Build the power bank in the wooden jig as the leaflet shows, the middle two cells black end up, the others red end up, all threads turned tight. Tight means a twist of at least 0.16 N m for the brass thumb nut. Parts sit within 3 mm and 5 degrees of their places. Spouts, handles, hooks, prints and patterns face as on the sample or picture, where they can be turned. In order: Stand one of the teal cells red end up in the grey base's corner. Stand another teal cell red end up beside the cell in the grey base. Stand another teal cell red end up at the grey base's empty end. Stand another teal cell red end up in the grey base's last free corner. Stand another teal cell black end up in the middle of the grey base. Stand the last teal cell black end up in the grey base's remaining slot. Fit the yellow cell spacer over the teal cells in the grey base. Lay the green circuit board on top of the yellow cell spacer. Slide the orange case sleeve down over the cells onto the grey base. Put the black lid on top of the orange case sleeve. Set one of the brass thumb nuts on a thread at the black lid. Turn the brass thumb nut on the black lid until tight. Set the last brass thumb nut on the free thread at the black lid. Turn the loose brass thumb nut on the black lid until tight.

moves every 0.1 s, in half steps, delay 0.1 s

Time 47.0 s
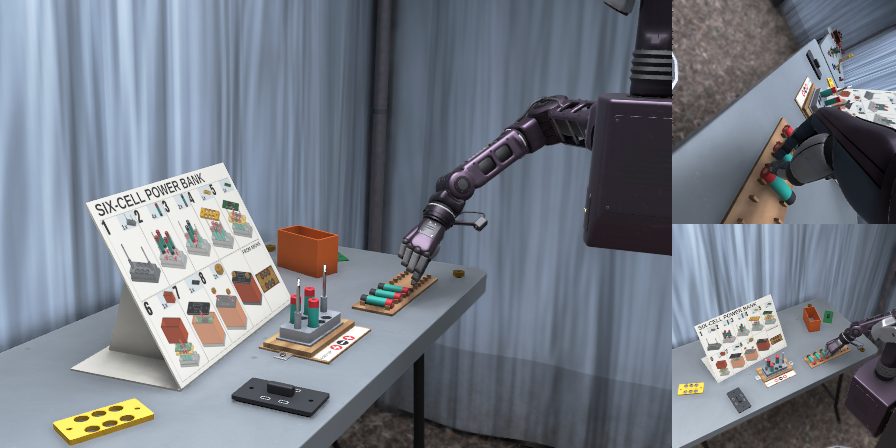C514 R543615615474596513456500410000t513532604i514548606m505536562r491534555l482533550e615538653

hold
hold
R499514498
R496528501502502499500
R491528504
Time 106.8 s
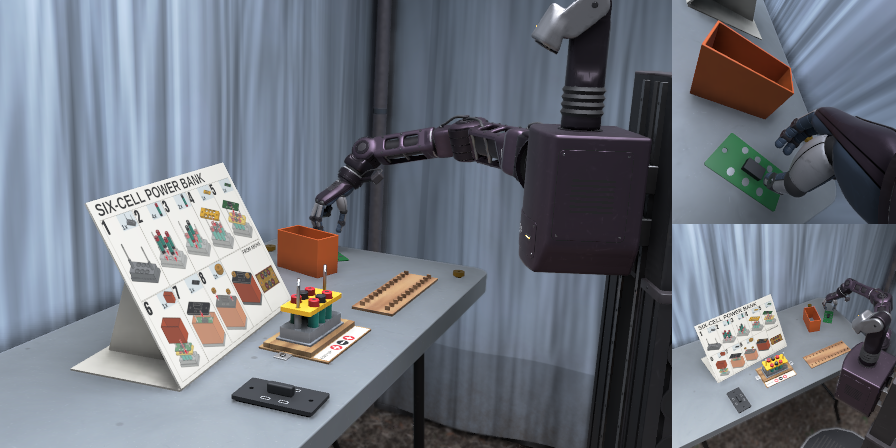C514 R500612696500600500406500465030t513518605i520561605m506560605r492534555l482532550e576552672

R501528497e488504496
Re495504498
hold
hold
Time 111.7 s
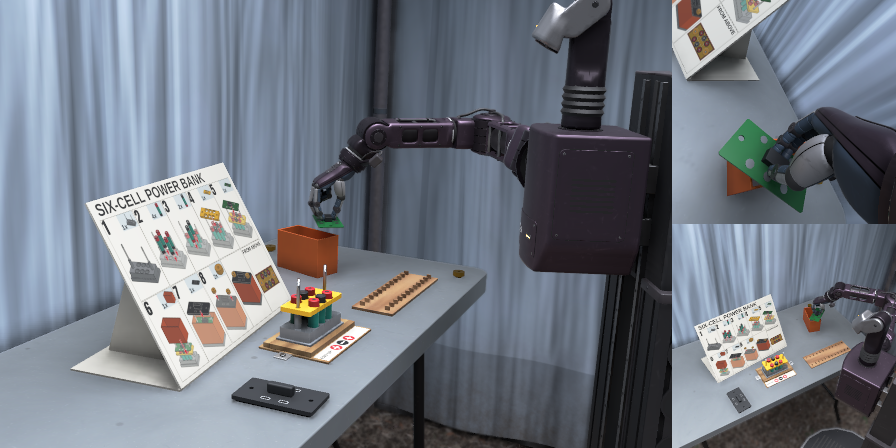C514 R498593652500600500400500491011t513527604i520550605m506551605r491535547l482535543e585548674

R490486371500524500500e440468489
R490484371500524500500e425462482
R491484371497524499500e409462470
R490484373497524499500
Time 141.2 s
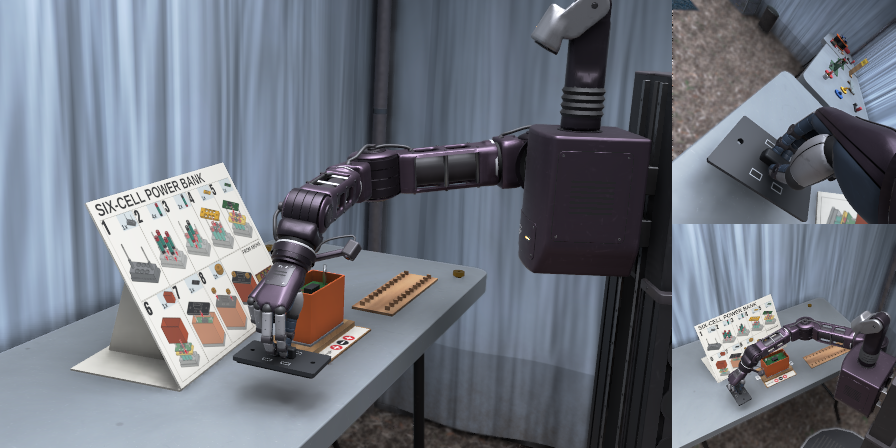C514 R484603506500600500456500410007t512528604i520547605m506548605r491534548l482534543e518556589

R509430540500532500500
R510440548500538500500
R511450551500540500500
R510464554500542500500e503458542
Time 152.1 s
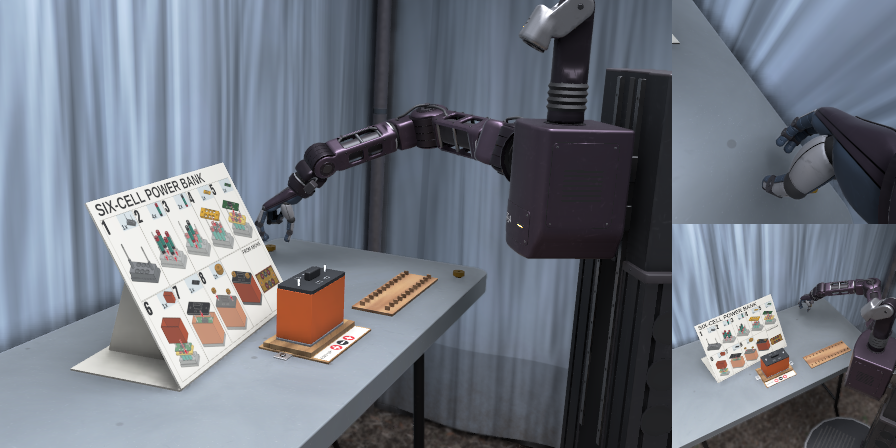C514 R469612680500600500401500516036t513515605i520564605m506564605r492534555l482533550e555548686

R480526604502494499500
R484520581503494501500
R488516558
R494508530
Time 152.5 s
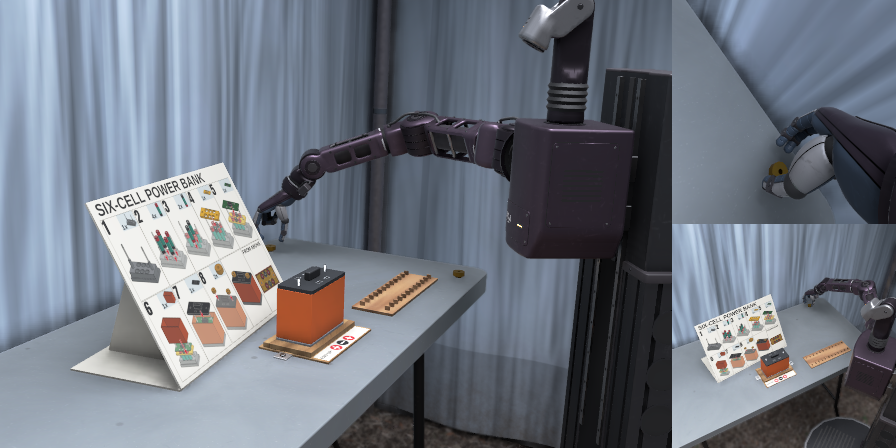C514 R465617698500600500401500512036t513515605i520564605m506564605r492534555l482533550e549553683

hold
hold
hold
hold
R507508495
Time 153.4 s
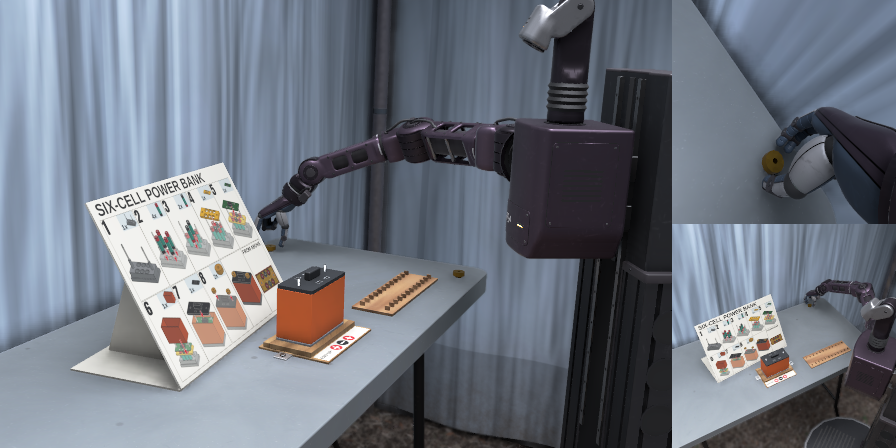C514 R465621701500600500401500512036t513515605i520564605m506564605r492534555l482533550e549554683

R501504497
hold
Rt500506500i500495500m500495500
hold
Rt500506500i500495500m500495500
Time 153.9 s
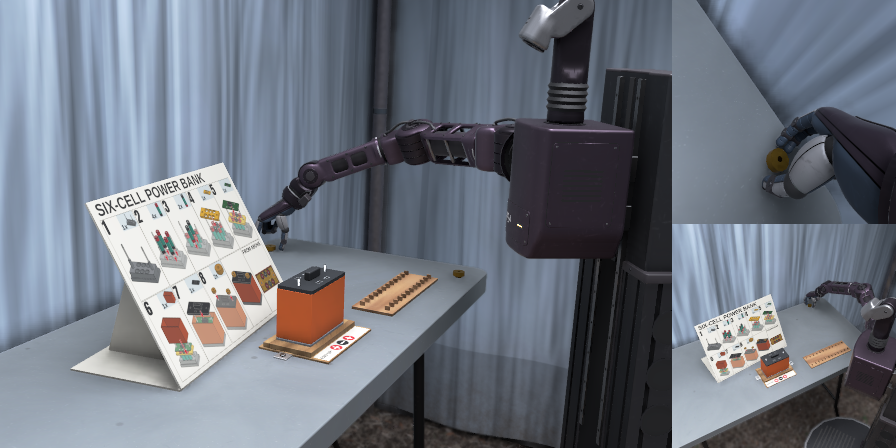C514 R465623701500600500401500512034t513516605i520563605m506563605r492534555l482533550e549555683

Rt500506500i500495500m500495500
Rt500505500i500495500m500495500
Rt500505500i500495500m500495500
Rt500503499i500499500m500499500
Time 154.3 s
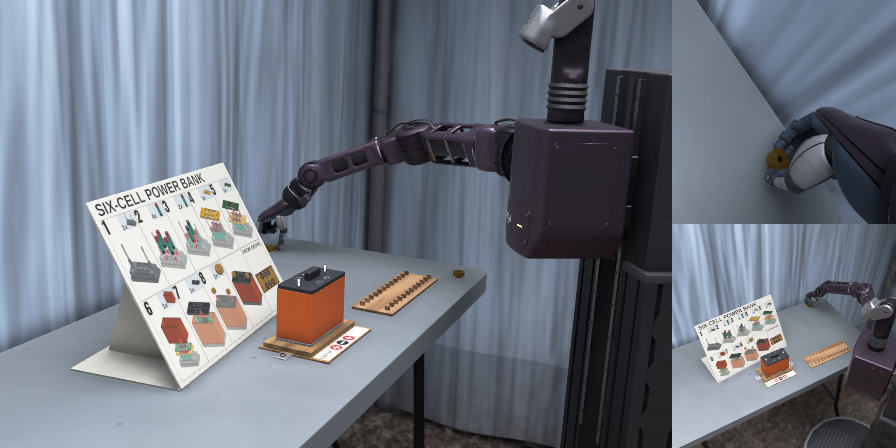C514 R465623701500600500401500512021t513522605i520556605m506556605r492534555l482533550e549555683

Rt501509497i499497499m499497498r500500499l501500499
Rt501515495i499495498m499495497r500500497l501500498
Rt501515495i499493498m499493497
Ri499492498m500492498l501500498
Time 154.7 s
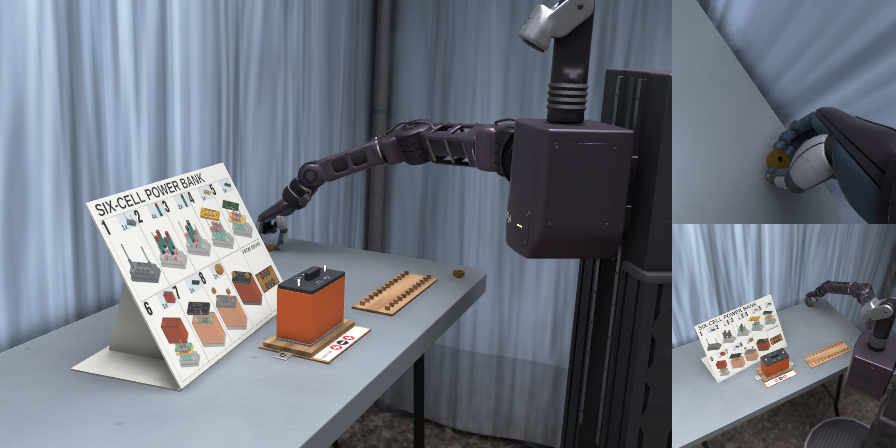C514 R465623701500600500401500512019t513525604i520556605m505556605r492534554l482533549e549555683

Rm500492497r500500498l500500498
Rr500500498
Rt501514496r500500498l500500498
hold
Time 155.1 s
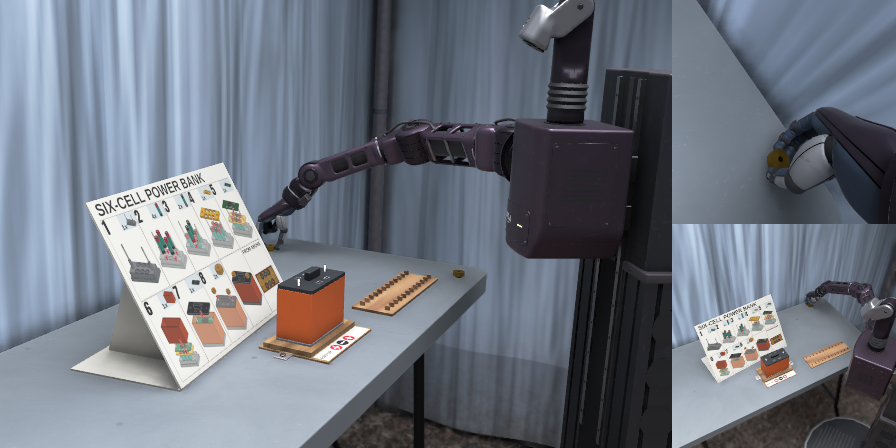C514 R465623701500600500401500512018t513524604i520555605m505555605r492534551l482533547e549555683

Rr500500498l500501498
hold
hold
R502496495m500493498r500501498l500501498
hold
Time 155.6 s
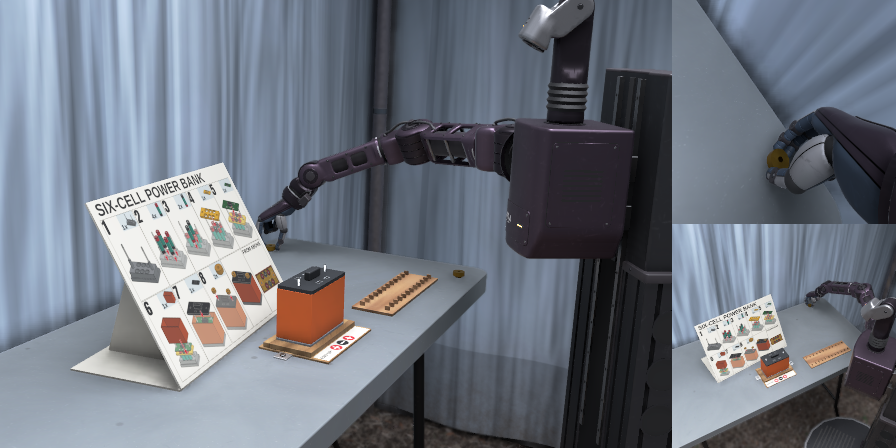C514 R465623700500600500401500512018t513524604i520555605m505555605r492534549l482534544e549555683

hold
hold
R504484488500498500500m500493497r499501499
R507470474500496500500e512474510
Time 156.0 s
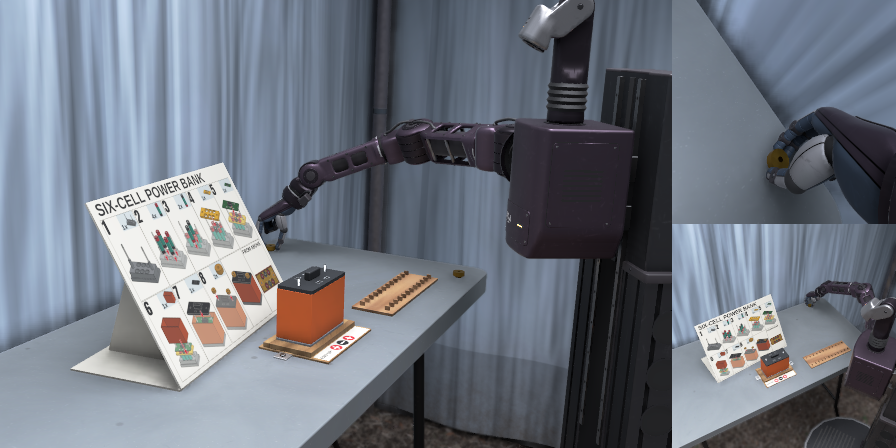C514 R465622700500600500401500511018t513524604i520555605m505555605r492535547l482535543e549555683

R517464442500492500500
R524466412500486500500
R530468388500482500500
R530466382500482500500
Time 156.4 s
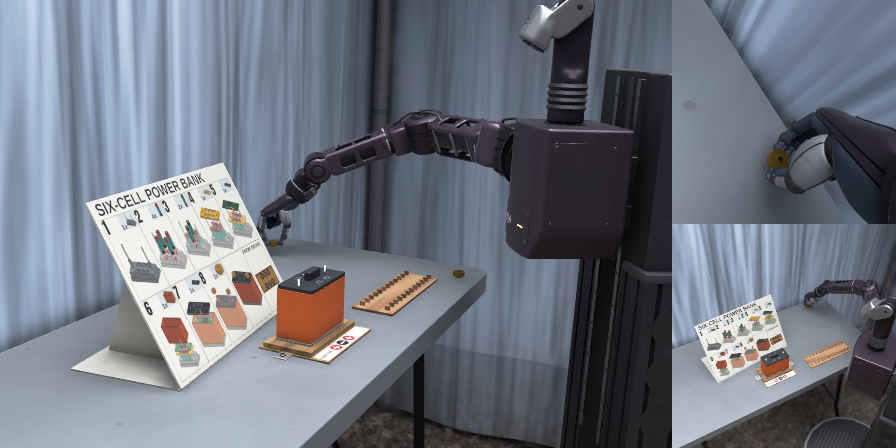C514 R469616686500600500400499503018t513524604i520555605m505555605r491535547l482535543e555549687

R531466379499482498500
R530466377499482498500
R532468376497480499500
R532468376498480501500e497484497
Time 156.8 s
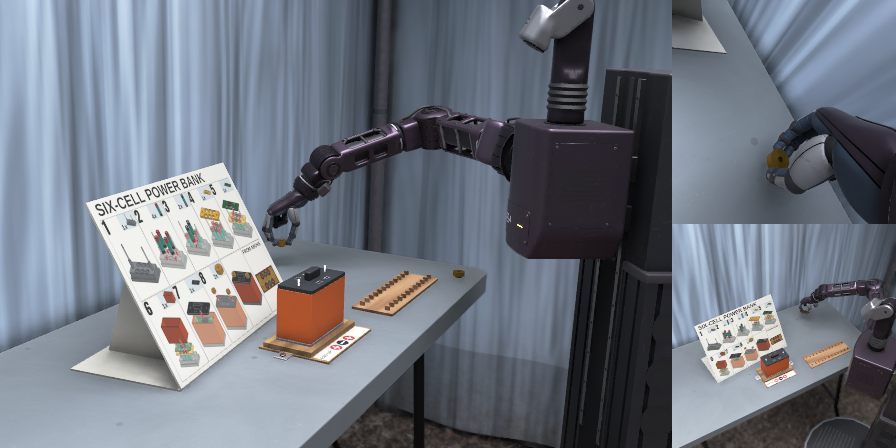C514 R475610663500600500400500492018t513524604i520555605m505555605r491535547l482535543e559548688

R531468379498480501500e490486495
R529468380500480500500e479482489
R531470379499480498500
R531468379499482498500
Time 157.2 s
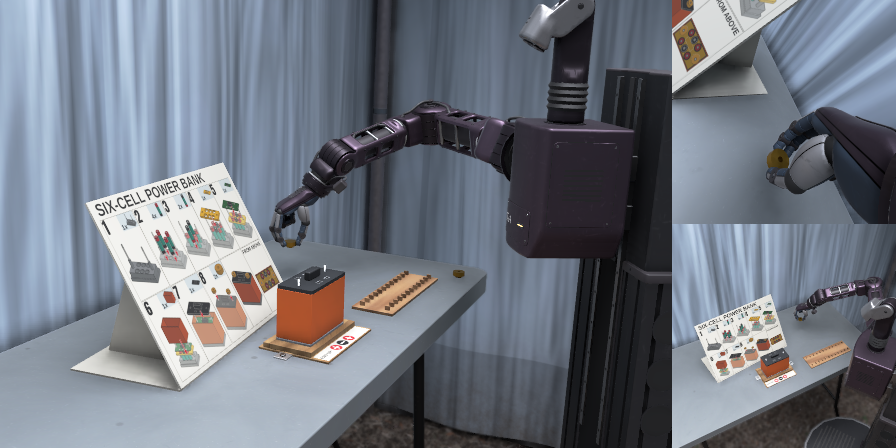C514 R480605643499600500402499480018t513524604i520555605m505555605r491535547l482535543e557545687

R531466379499482498500
R531468379500480500500
R529468380500480500500
R529468380500480500500e442468456
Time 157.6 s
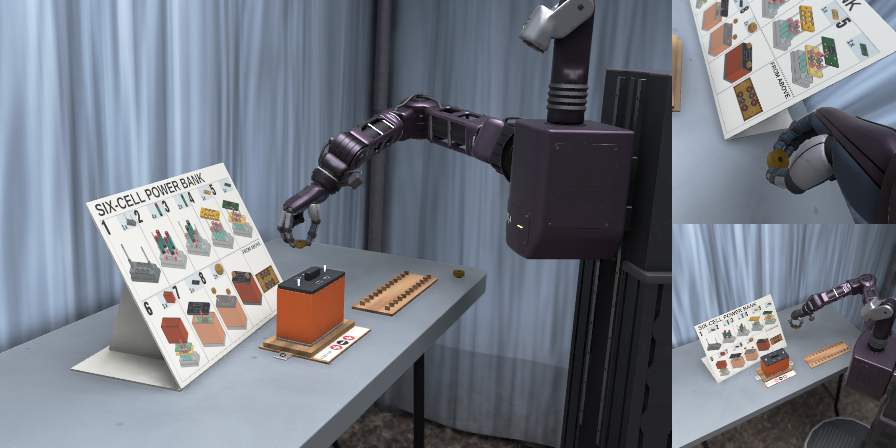C514 R487598618500600500406500467018t513524604i520555605m505555605r491535547l482535543e546541681

R531468379499482498500e439464446
R531468379497482499500e438466438
R531468379498480501500e440468433
R530468382498480501500e444464425
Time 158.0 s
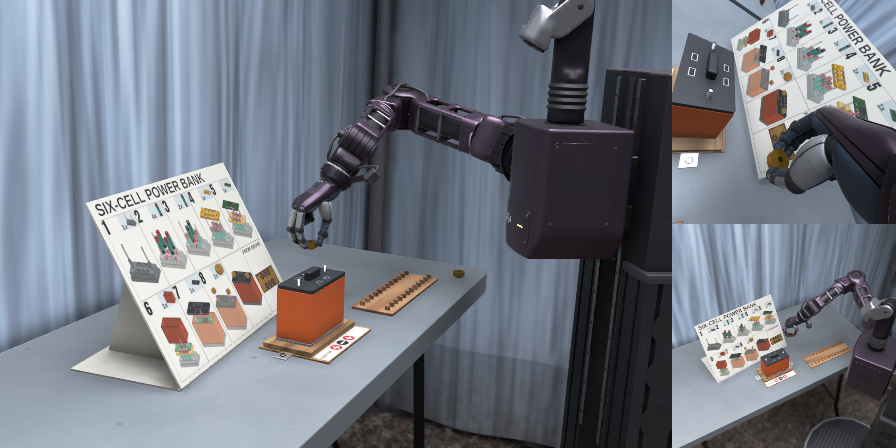C514 R493592595500600500411500455018t513524604i520555605m505555605r491535547l482535543e534534669

R529470386500482500500t500514496r500501500e447468422
R528474393500484500500e452472420
R520494424500488500500
R513512455
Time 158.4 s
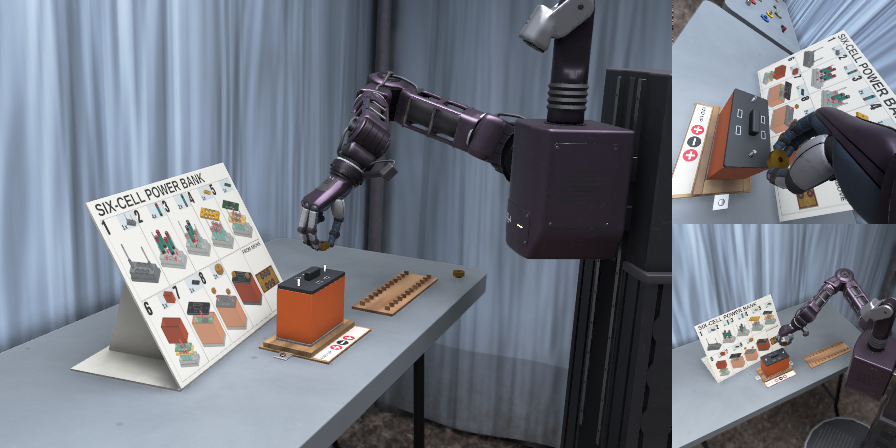C514 R498587577500600500415500447018t512524604i520555605m505555605r491536547l482535543e527529657

R506518483
hold
hold
hold
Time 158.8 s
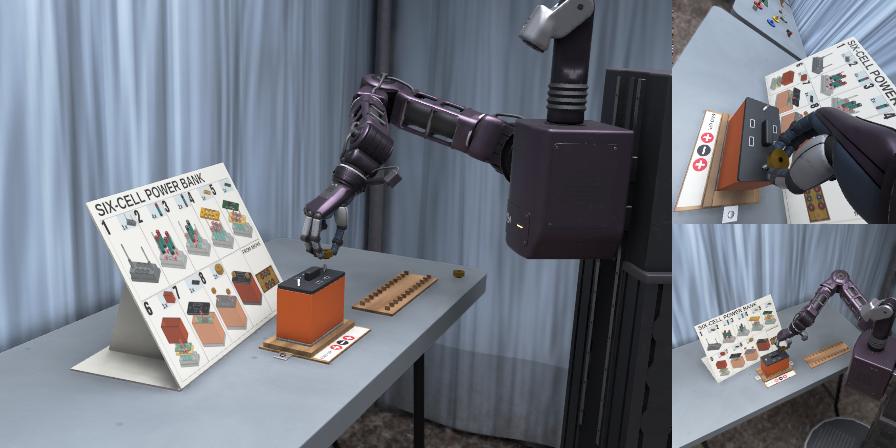C514 R499590573500600500416500445018t512524604i520555605m505555605r491536547l482535543e524530652

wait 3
R502500499
hold
hold
R501506497
R501512497
R499516498
R499514498
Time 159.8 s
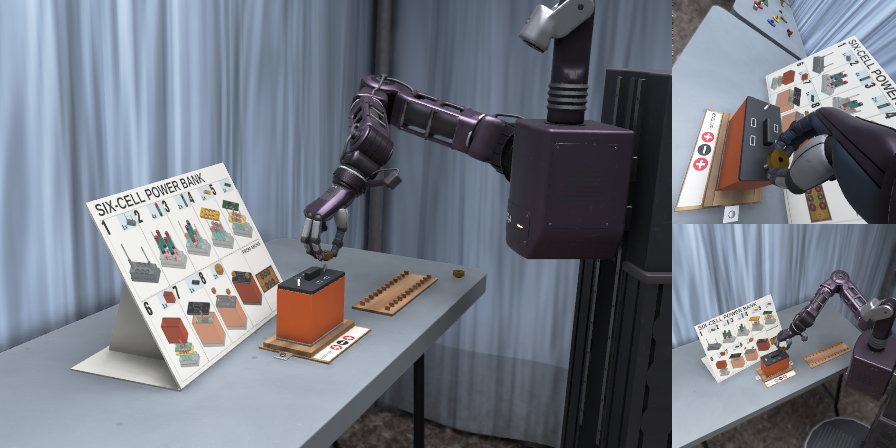C514 R499591573500600500416500445018t512524604i520555605m505555605r491536547l482535543e523531652

R502510499
R502508499
Rt502514496
R501502497
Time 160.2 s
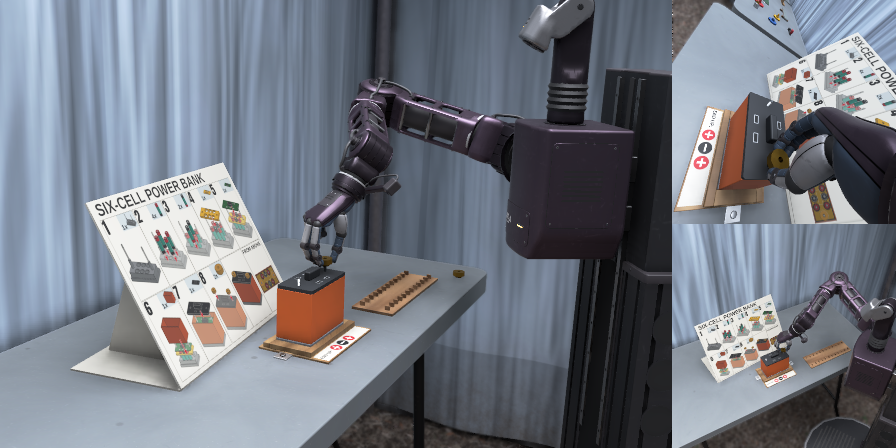C514 R498594574500600500416500445018t512524604i520555605m505555605r491536547l482535543e523533652

hold
hold
hold
R503504497
R503508497
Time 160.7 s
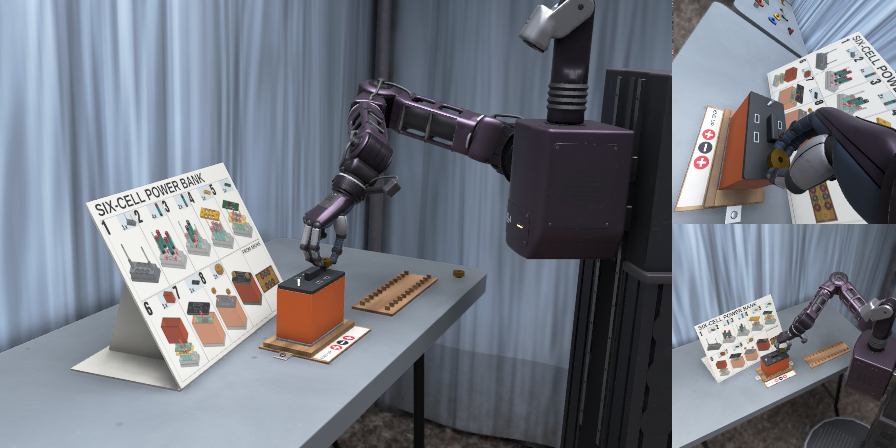C514 R498594573500600500416500445018t512524604i520555605m505555605r491536547l482535543e523533652

R502508499500498500500
R502502499500500500500
R501500497500522500500
R501500497502550499500e483490461
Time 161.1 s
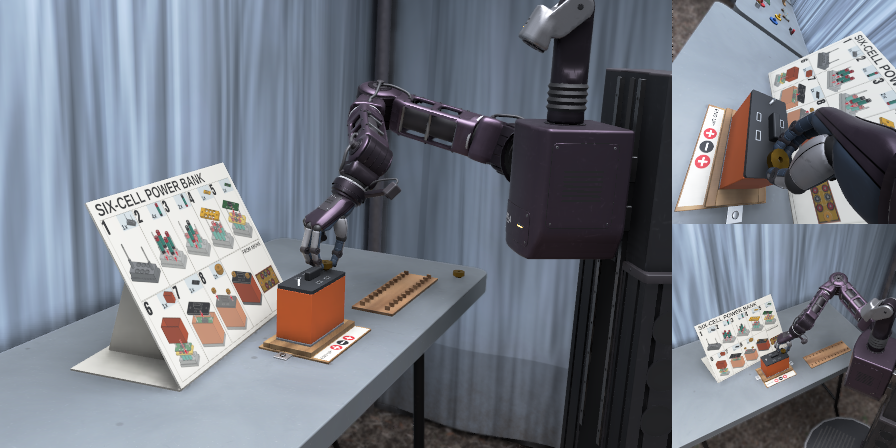C514 R498595573500600499417500445018t513524604i520555605m505555605r491536547l482535543e523533652

R503502497502584499500e478454419
R503502497502608499500e482418380
R503500497503622501500e496396350
R501500497503624501500e515400338
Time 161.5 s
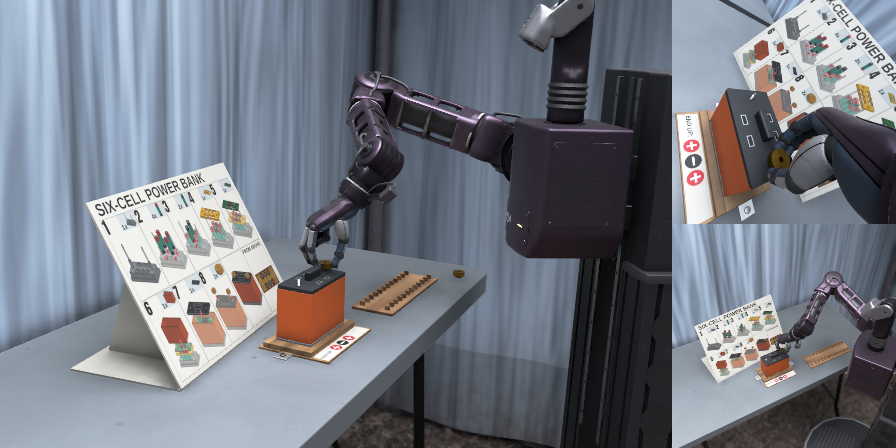C514 R499595573501600500400501499018t512524604i520554605m505555605r491536547l482535543e520521632

R502500499503624501500e531414339
R500500500501626502500e533444357
R499500498500626500500e519484392
R499500498500620500500e510506415
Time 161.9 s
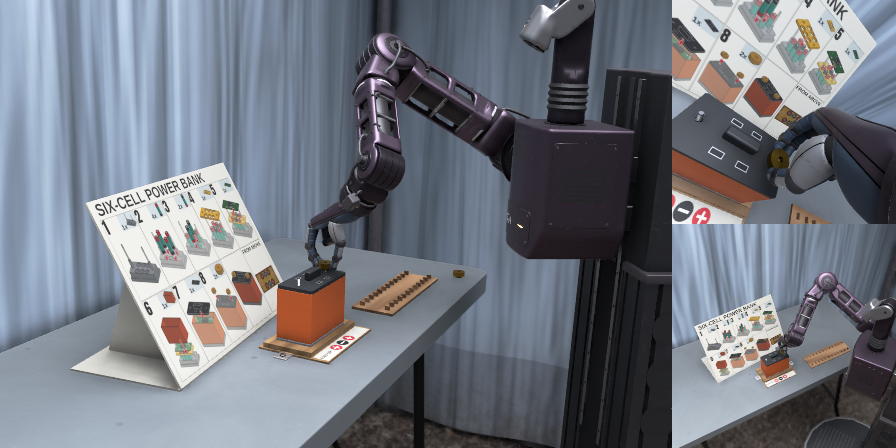C514 R498595573500600500431500573018t512524604i520554605m506555605r491536547l482535543e525510606

R499500498500604500500e512506429
R501500497500582500500e515502439
R501500497500548500500
hold
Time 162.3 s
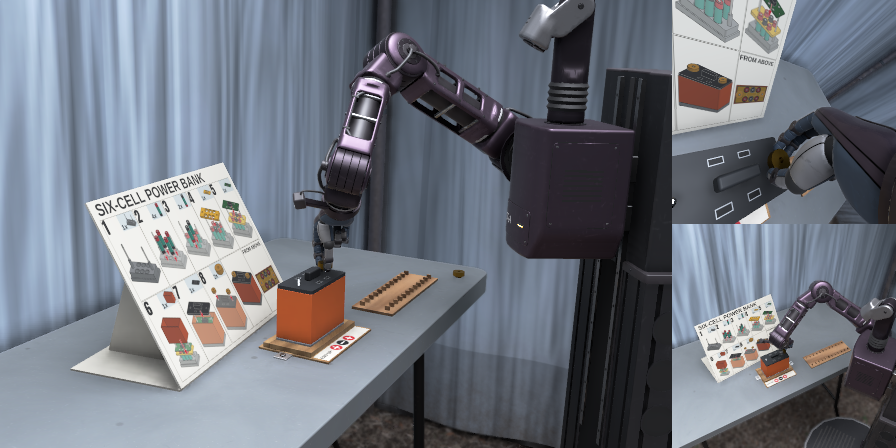C514 R498595573500600500488500599018t512524604i520554605m506555605r491536547l482535543e527510595

R502500499t503514496
hold
hold
R502500499500498500500t501507499i499496499m500496499
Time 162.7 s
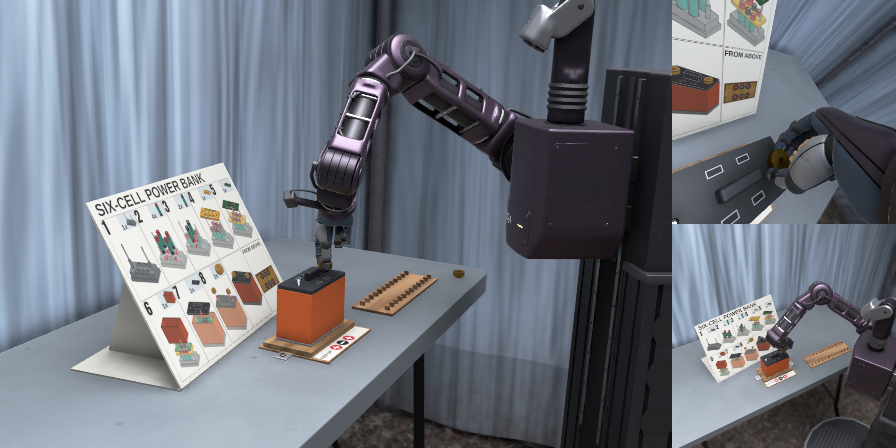C514 R498595573500600500493500600018t512524604i520554605m506555605r491536547l482535543e527511595

R502500499500496500500t499500500i500499500m500500501
R502498499500494500500t500498500i500502500m500502500
R502496499500490500500t500496500i500504500m500504500
R502498499500472500500e496496519
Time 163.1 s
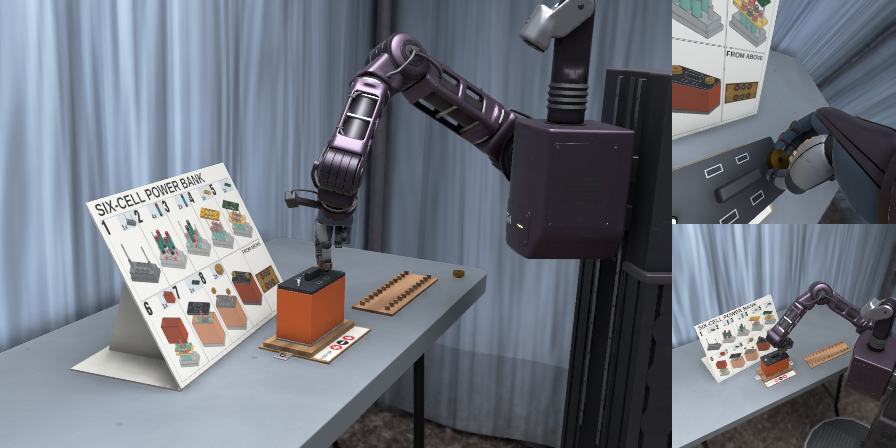C514 R498595573500600500490500599022t512522605i520556605m506557605r491536547l482535543e527510595

R504498500500448500500i500503500m500502500e489500538
R503500501500418500500r500500501l500499501e486498559
R503498501500396500500r500498505l500498505
R502498499500384500500r500499504l500499503
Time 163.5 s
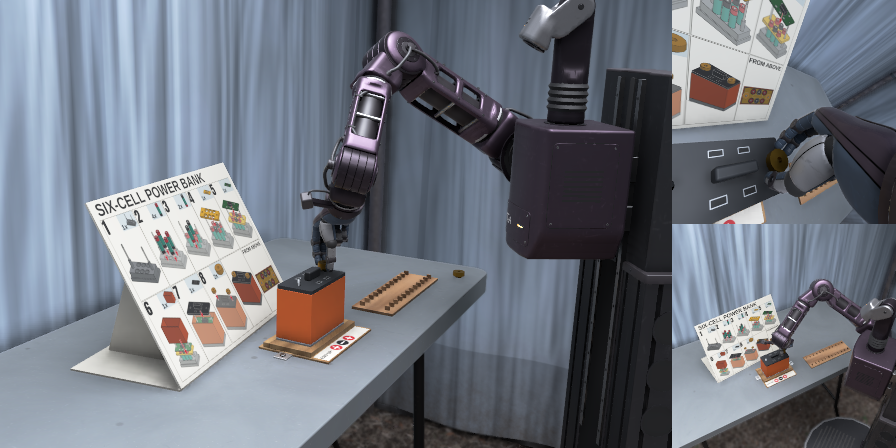C514 R498595573500600500453500588027t512519605i520559605m506559605r491536548l482534543e526509604

R504498499500380500500r500499506
R504500499500380500500r500499504l501499502e490508604
R502500499500380500500l501499503e486528625
R500500500498380501500e488546642
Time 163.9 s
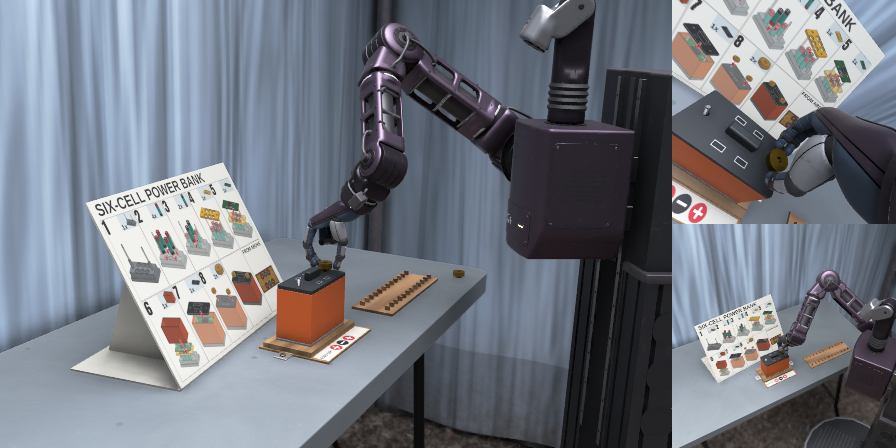C514 R499595573501600501408500538028t512519605i520559605m506559605r491534554l482533546e526507615

R500498500498384501500r500500501e498552636
R500498500498400501500l500500501e505550614
R500500500499422503500t501506500i500495500m500495500l500500501e508540583
R499500498500452500500
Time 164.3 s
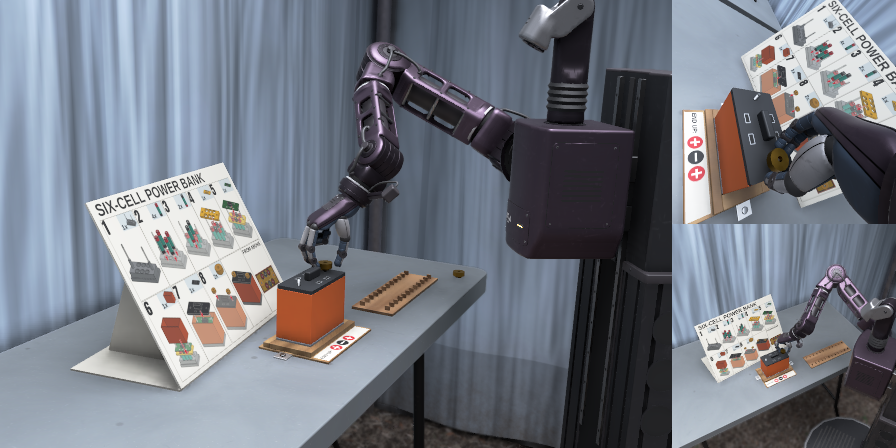C514 R499595573500600500409500459027t512519605i520559605m506559605r491534555l482532549e525517643

R499500498500476500500i500495500m500495500
R501500497500490500500t500502500i500501500m500501500
Rt500506498i500497499m500498499
R504500499500500500500t501512497i499494498m500495498r500500498l501501498
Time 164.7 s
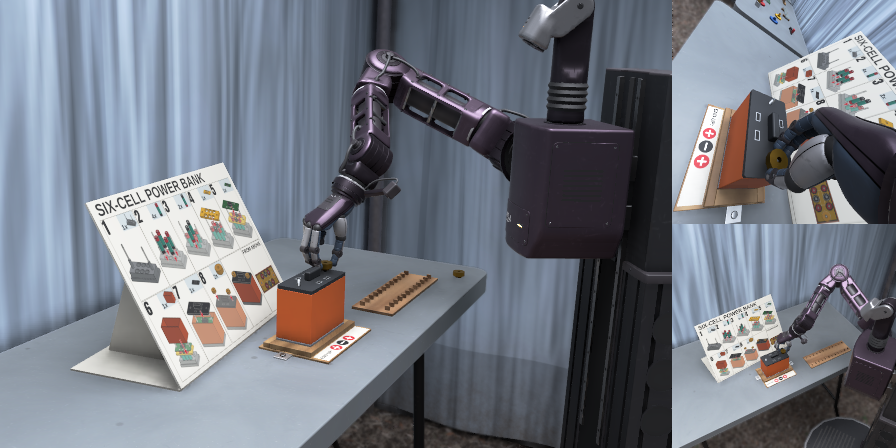C514 R498595573500600500417500444021t513523605i520557606m506556606r491534555l482532550e525518645

R501500497500508500500t501515495i499491498m499492497
R501498497500528500500r500500497
R501498497500554500500i499491498l500500498
R501500497500584500500t502514496r500500498
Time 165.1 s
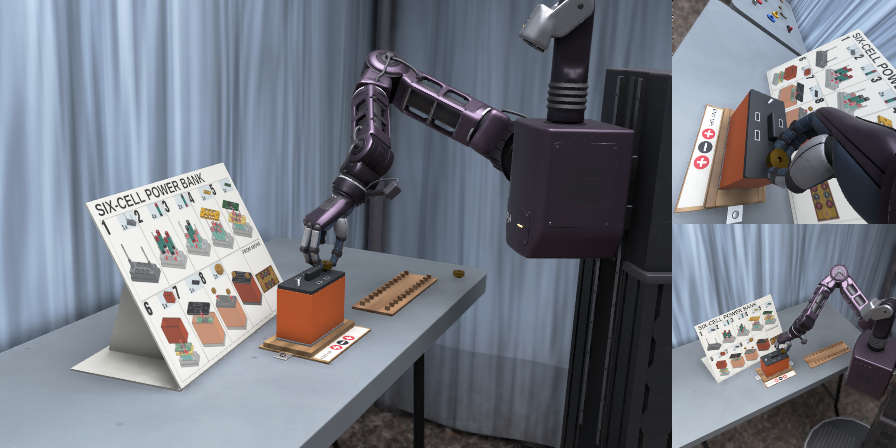C514 R498595573500600500414500449018t512525604i520556605m505555605r492534553l483533548e525518645

R502500495502608499500r500500498l500500498e481478398
R500500496502620499500e496450367
R501498497503624501500t503514496r500500498l500501498e509442355
R501498497503622501500e519454364
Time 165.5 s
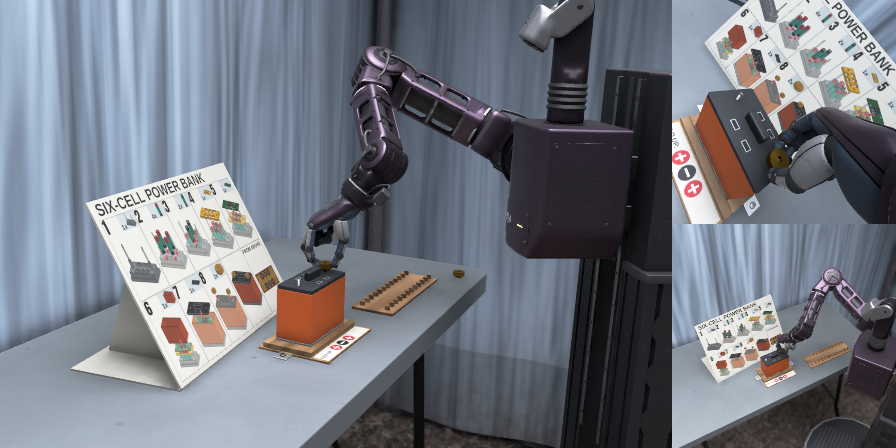C514 R498595573501600500401501511017t511525604i520555605m505554605r492534551l482533546e522515628

R499498498501624502500r500500498l500501498e521470376
R499498498501624502500
R499498498500622500500e509508417
R500500500500604500500t504515495r500501499l500501499e512506431
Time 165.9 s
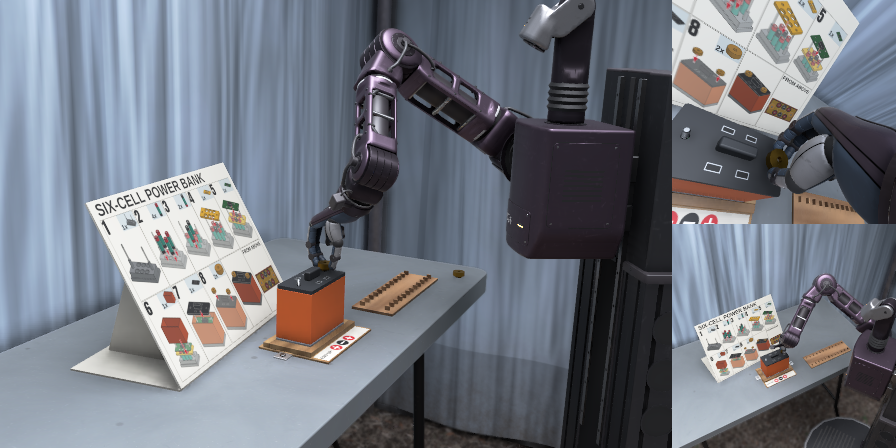C514 R498595573500600500448500585017t512525604i520555605m505554605r492534549l482535544e525510602

R499498498500580500500e518498440
R501498497500546500500
R499498498500520500500
Rt503514496i498491497r500501499
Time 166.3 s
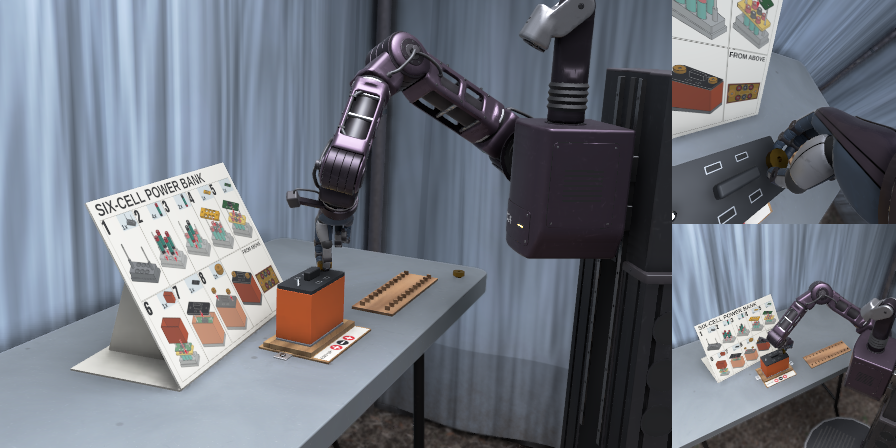C514 R498595573500600500491500600017t512525604i520556606m504554605r492534548l482535543e527510595

hold
hold
R502498499500498500500t502507498i499495499m500497499
R502498499500496500500t500501500i501500500m501500500r500499500
R502498499500494500500t500498500i500502500m500502500
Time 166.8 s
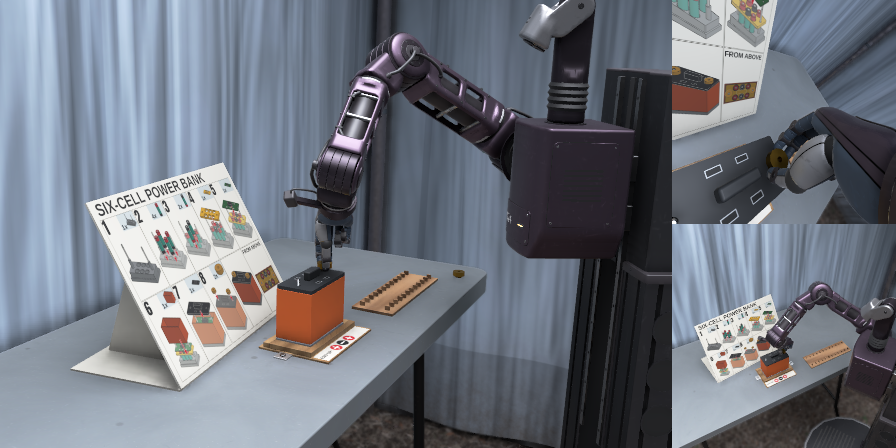C514 R498595573500600500492500600018t512524604i520556605m504555605r492535547l482536543e527510595

R502500499500490500500t500496500i500504500m500504500
R502500499500472500500i500504500m499504500e495500521
R503500501500448500500m500503500e488502541
R503500501500418500500t501498500i500501500m500501500r500500502l500499501e486500559
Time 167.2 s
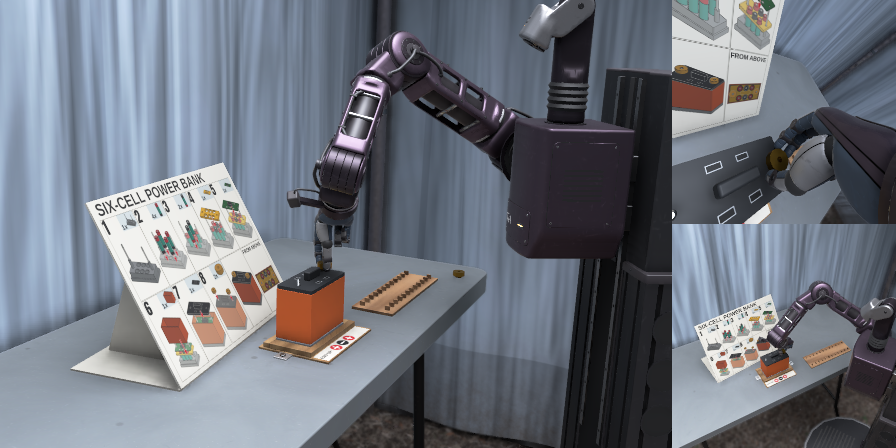C514 R498595573500600500484500599025t512521604i520560606m504558605r492534547l482535543e527510596

R503498501500396500500m501500500r500500504l501498503
R504498499500384500500m501500500r500499504l501498505
R504498499500382500500i500499500l500499503
R504500499500380500500r500501503e489508605
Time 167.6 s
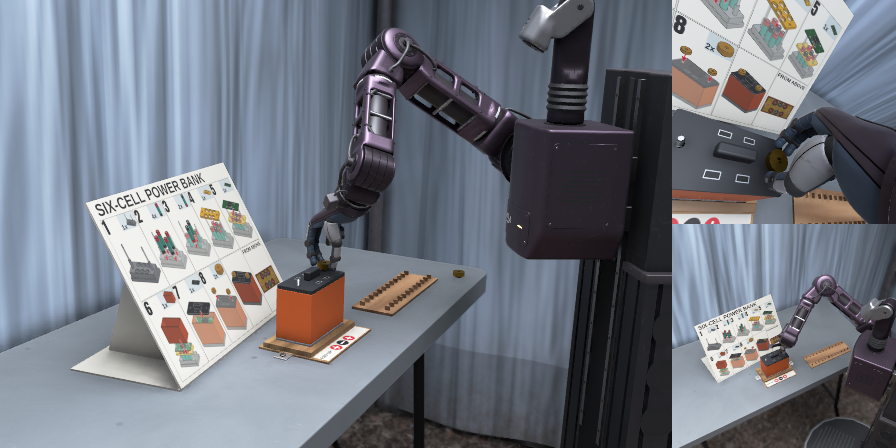C514 R498595573500600500423500564028t513519604i520561606m505559605r492534551l482533546e526507610

R502500499500380500500r500501503l500500501e486526625
R500500500498382501500e489544639
R500500500498384501500l500500501e500552635
R500498500498400501500r500500501l500500501e505550614
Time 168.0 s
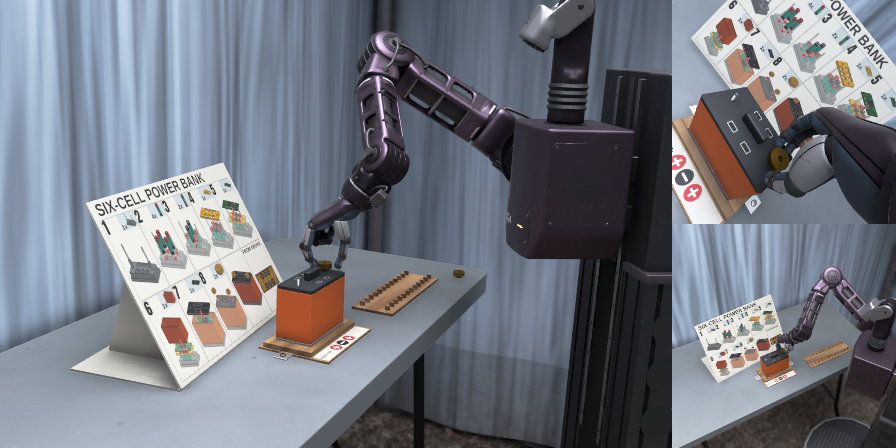C514 R499595573500600500401500490028t513519604i520560606m505559605r492534554l482533548e524513634

R500498500498420501500t500505500i500494500m500496500r500499501l500500502e509540584
R499498498500452500500m500500501
R501500497500478500500i500494500m500501500
R501500497500492500500t500504500i499499499
